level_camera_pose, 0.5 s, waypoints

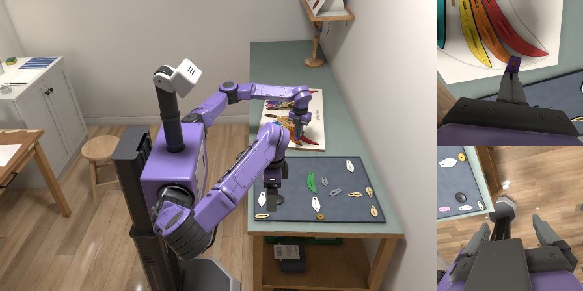R 111 741 742, 0 100 0, -9 0 -100, 94. L 325 955 1361, 0 100 0, 83 0 -56, 5. Base. Camera 1893, -4 59 81, 100 6 0
R528685435500600500491500400094 L581739590500600500583500444005 B500500500

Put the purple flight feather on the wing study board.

L557741638500600501536500407000
